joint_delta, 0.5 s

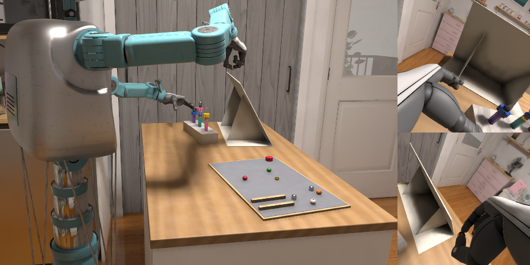R joints 98 45 -75 94 71 -77 53, 576 -203 322, 0 17 -99, 100 -2 0, 2, tips 18 34 106, 18 57 108, 7 44 67. L joints 52 14 3 34 77 -68 -6, 635 193 94, -8 -92 -37, -99 4 12, 96, tips 15 12 123, 21 -106 124, 4 -106 125. Torso joints 382. Base. Camera -360 -1256 463, 57 77 -27, 81 -59 2

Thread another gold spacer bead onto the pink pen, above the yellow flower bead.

R472367478437505567441498t500501499i500497499m500500499 L497500499508499500505500t500500500 B500500500
